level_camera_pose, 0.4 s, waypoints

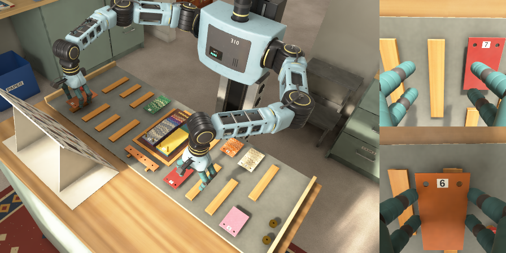R -395 798 912, 0 100 0, -78 0 63, 53, tips 18 -35 131, 19 35 131, -19 35 131, -19 -35 131. L 66 779 545, 0 100 0, -78 0 62, 63, tips 19 40 131, 19 -39 131, -19 -39 131, -19 39 131. Base. Camera 862, 5 71 70, 100 -6 0
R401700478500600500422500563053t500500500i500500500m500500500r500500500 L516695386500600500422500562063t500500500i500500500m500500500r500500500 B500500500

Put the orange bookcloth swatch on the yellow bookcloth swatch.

R440695460500600500422500563038t500508499i500487498m500487498r500513498 L517695386500600500422500562063
